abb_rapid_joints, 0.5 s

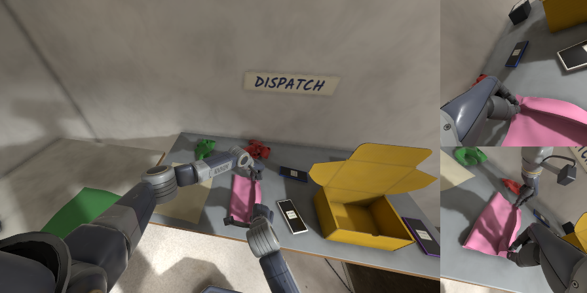R joints 4 -7 -37 108 -32 -70 42, 409 -75 30, 9 -1 -100, 98 -16 9, 0, tips 15 38 125, 17 52 126, 6 45 63, -10 43 56, -22 42 51. L joints 0 63 -79 42 69 -41 -9, 621 -73 32, 0 0 -100, -67 74 0, 0, tips 15 -38 125, 17 -52 126, 7 -45 63, -10 -43 56, -22 -42 51. Torso joints 616. Base. Head 10 42. Camera 116 14 684, 73 13 -67, 17 -98 0
T_ROB_R: MoveAbsJ [3.9,-6.9,-36.5,108.5,-31.8,-70.4,42.5], vmax, fine, tool0;
T_ROB_R: g_MoveTo 0.0;
T_ROB_R: Set_thumb [15.2,38.4,125.2];
T_ROB_R: Set_index [17.1,52.1,125.8];
T_ROB_R: Set_middle [6.5,45.2,62.9];
T_ROB_R: Set_ring [-9.9,43.0,56.2];
T_ROB_R: Set_little [-21.8,41.9,50.9];
T_ROB_L: MoveAbsJ [0.4,63.2,-78.7,42.1,68.7,-40.7,-8.9], vmax, fine, tool0;
T_ROB_L: g_MoveTo 0.0;
T_ROB_L: Set_thumb [14.6,-38.1,125.4];
T_ROB_L: Set_index [17.2,-52.1,125.8];
T_ROB_L: Set_middle [6.6,-45.0,63.1];
T_ROB_L: Set_ring [-10.2,-43.0,56.1];
T_ROB_L: Set_little [-22.0,-42.0,50.9];
Set_torso [615.8];
Set_base [0.0,0.0,0.0];
Set_head [10.0,42.1];

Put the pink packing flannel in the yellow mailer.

T_ROB_R: g_MoveTo 19.7;
T_ROB_R: Set_thumb [15.0,22.8,124.3];
T_ROB_R: Set_index [14.7,70.7,125.1];
T_ROB_R: Set_middle [6.5,44.0,73.9];
T_ROB_R: Set_ring [-9.8,40.5,64.1];
T_ROB_R: Set_little [-21.1,39.4,59.6];
T_ROB_L: g_MoveTo 19.6;
T_ROB_L: Set_thumb [15.3,-23.0,124.5];
T_ROB_L: Set_index [15.0,-70.6,125.5];
T_ROB_L: Set_middle [6.6,-43.0,74.1];
T_ROB_L: Set_ring [-10.1,-40.4,65.1];
T_ROB_L: Set_little [-21.0,-39.1,58.5];
